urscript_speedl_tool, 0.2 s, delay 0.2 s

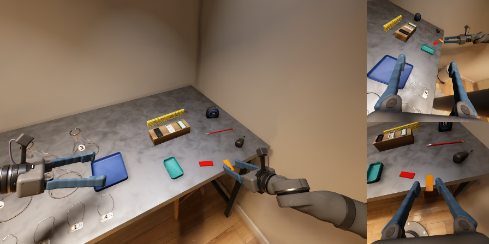R 201 558 401, -34 57 74, 91 0 42, 44. L -262 413 293, 76 44 48, 61 -21 -77, 124. Camera 588, 0 63 78, 100 0 0

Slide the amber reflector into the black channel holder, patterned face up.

speedl(in_tool([-0.020, 0.000, 0.022, -0.16, -0.02, 0.08]), a=5) # right
rq_move(184) # right
speedl(in_tool([0.000, 0.000, 0.000, 0.00, 0.00, 0.00]), a=5) # left
rq_move(0) # left
